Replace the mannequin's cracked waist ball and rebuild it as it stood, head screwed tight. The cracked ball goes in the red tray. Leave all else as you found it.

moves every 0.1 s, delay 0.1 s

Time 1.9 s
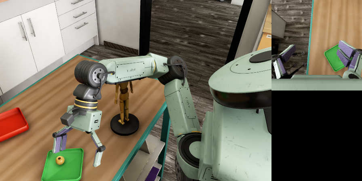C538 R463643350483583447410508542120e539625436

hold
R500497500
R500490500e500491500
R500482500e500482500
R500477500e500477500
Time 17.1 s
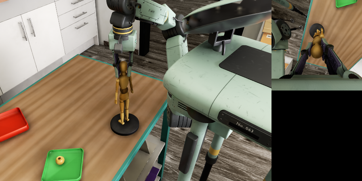C538 R494617424500600500400500505027e546602483

R500503501500445500500e502501500
R500503501500446500500e502501500
R500502500500445500500e501501501
R500502500500446500500e501501501
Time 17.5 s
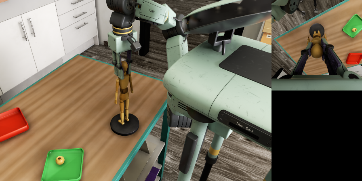C538 R494617424500600500433500425027e546601482

R500502500500445500500e501500501
R500502501500446500500e502500501
R500501501500446500500e502500501
R500501500500447500500e501501500
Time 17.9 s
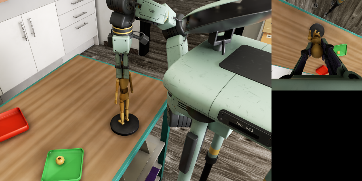C538 R494617424500600500507500400027e547601483

R500501500500450500500e501501500
R500501500500467500500e501500500
hold
hold
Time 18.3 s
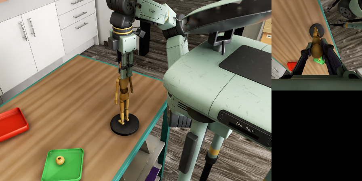C538 R494617424500600501560500420027e547601482

hold
hold
hold
hold
R500501501500500500510
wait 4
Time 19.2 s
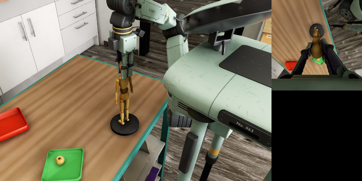C538 R494618424500600501561500421031e547601482

hold
R500500499
hold
R500500500500512500500e503498499
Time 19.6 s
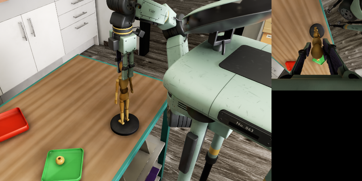C538 R494618424500600500561500421037e547601483

R500500500500534500500e504498499
R500500500500550500500e502499499
R500500500500556500500e500501500
R500500500500556500500e500501501
